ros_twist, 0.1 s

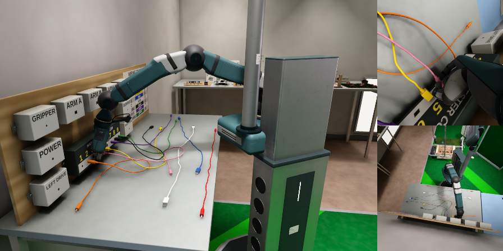R 242 670 60, 62 4 -78, -70 47 -53, 1, tips 18 34 106, 19 55 109, 7 45 63. Base. Camera -785 694 491, 88 -35 -31, -37 -93 -1

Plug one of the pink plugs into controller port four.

twist: {linear: {x: 0.015, y: 0.026, z: 0.007}, angular: {x: 0.00, y: 0.00, z: 0.00}}
gripper: {position: 0.000}
thumb: {thumb_x: 0.000, thumb_y: 0.000, thumb_z: 0.000}
index: {index_x: 0.000, index_y: 0.000, index_z: 0.000}
middle: {middle_x: 0.000, middle_y: 0.000, middle_z: 0.000}
cmd_vel: {linear: {x: 0.000, y: 0.000}, angular: {z: 0.00}}
